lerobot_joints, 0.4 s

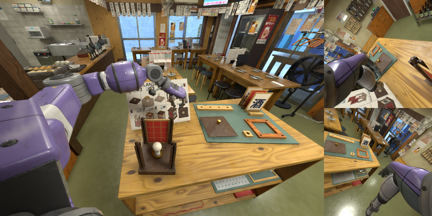R joints 84 88 -37 121 -97 82 -148, 420 -360 354, 0 0 -100, 100 0 0, 96, tips 15 -12 123, 21 106 124, 4 106 125, -13 107 122. L joints 95 70 -74 98 95 -50 -37, 542 297 217, 25 9 -96, -56 82 -7, 16, tips 15 -32 125, 24 -62 126, 6 -62 125, -10 -40 66. Torso joints 472. Base. Head 40 37. Camera 131 57 555, 61 51 -60, 65 -76 0
{"right_j1.pos": 84.5, "right_j2.pos": 88.2, "right_j3.pos": -36.9, "right_j4.pos": 121.0, "right_j5.pos": -96.8, "right_j6.pos": 81.9, "right_j7.pos": -147.6, "right_grip.pos": 100, "right_thumb_x.pos": 15.0, "right_thumb_y.pos": -12.0, "right_thumb_z.pos": 123.1, "right_index_x.pos": 21.1, "right_index_y.pos": 105.7, "right_index_z.pos": 124.2, "right_middle_x.pos": 4.0, "right_middle_y.pos": 106.3, "right_middle_z.pos": 125.3, "right_ring_x.pos": -12.5, "right_ring_y.pos": 106.7, "right_ring_z.pos": 121.6, "left_j1.pos": 95.3, "left_j2.pos": 70.5, "left_j3.pos": -73.8, "left_j4.pos": 98.3, "left_j5.pos": 95.2, "left_j6.pos": -50.1, "left_j7.pos": -36.7, "left_grip.pos": 16, "left_thumb_x.pos": 14.9, "left_thumb_y.pos": -31.6, "left_thumb_z.pos": 124.7, "left_index_x.pos": 24.0, "left_index_y.pos": -62.2, "left_index_z.pos": 125.7, "left_middle_x.pos": 6.2, "left_middle_y.pos": -62.4, "left_middle_z.pos": 125.0, "left_ring_x.pos": -10.1, "left_ring_y.pos": -39.9, "left_ring_z.pos": 65.8, "t1.pos": 472.0, "forward.pos": 0.0, "left.pos": 0.0, "turn_left.pos": 0.0, "pan.pos": 40.2, "tilt.pos": 37.1}

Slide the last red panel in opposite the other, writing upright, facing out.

{"right_j1.pos": 84.4, "right_j2.pos": 88.1, "right_j3.pos": -37.0, "right_j4.pos": 120.8, "right_j5.pos": -96.8, "right_j6.pos": 81.8, "right_j7.pos": -147.7, "right_grip.pos": 100, "right_thumb_x.pos": 14.9, "right_thumb_y.pos": -12.0, "right_thumb_z.pos": 123.1, "right_index_x.pos": 21.1, "right_index_y.pos": 105.6, "right_index_z.pos": 124.3, "right_middle_x.pos": 3.9, "right_middle_y.pos": 106.3, "right_middle_z.pos": 125.3, "right_ring_x.pos": -12.6, "right_ring_y.pos": 106.7, "right_ring_z.pos": 121.6, "left_j1.pos": 95.3, "left_j2.pos": 70.3, "left_j3.pos": -73.8, "left_j4.pos": 98.2, "left_j5.pos": 95.1, "left_j6.pos": -50.2, "left_j7.pos": -36.6, "left_grip.pos": 16, "left_thumb_x.pos": 14.8, "left_thumb_y.pos": -31.2, "left_thumb_z.pos": 124.7, "left_index_x.pos": 24.1, "left_index_y.pos": -62.5, "left_index_z.pos": 125.9, "left_middle_x.pos": 6.6, "left_middle_y.pos": -62.5, "left_middle_z.pos": 124.8, "left_ring_x.pos": -10.1, "left_ring_y.pos": -39.9, "left_ring_z.pos": 65.9, "t1.pos": 472.0, "forward.pos": 17.9, "left.pos": -17.8, "turn_left.pos": 0.3, "pan.pos": 40.3, "tilt.pos": 37.1}
